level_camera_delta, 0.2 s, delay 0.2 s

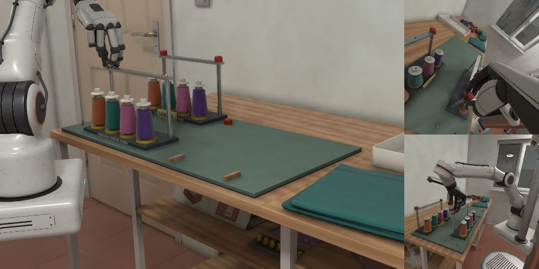R -299 244 1700, 2 100 1, 64 -1 -76, 21, tips 21 44 177, 33 87 178, 9 87 176, -14 61 79, -31 60 72. Base. Camera 466, -1 28 96, 100 3 0

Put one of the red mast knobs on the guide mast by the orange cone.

R499499499499451501511t500496500i500507501m500506501r500498505l501498505 B500500500
